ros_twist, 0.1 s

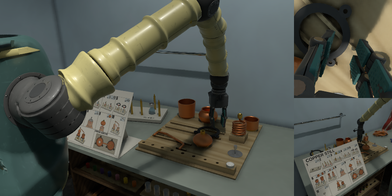R 845 -344 832, 0 0 -100, 56 -83 0, 38. Camera -267 -781 1397, 74 58 -34, 60 -80 -6

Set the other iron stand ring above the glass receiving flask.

twist: {linear: {x: 0.003, y: 0.002, z: -0.112}, angular: {x: 0.00, y: 0.00, z: 0.00}}
gripper: {position: 0.038}
